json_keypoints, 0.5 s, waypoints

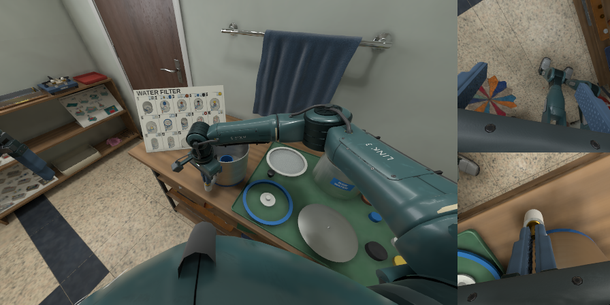R 454 21 90, 1 0 -100, 77 64 1, 6. L 351 398 304, 1 0 -100, 18 -98 0, 110. Base. Head -8 45. Camera 110 -11 563, 70 -10 -70, -14 -99 0
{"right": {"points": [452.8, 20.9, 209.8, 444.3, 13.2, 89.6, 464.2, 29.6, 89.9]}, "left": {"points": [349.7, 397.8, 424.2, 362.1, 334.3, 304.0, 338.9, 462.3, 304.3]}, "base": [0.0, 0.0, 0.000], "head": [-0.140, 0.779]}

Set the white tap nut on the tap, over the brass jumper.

{"right": {"points": [452.7, 19.9, 209.8, 437.4, 6.6, 89.5, 470.9, 34.3, 90.0]}, "head": [-0.139, 0.780]}
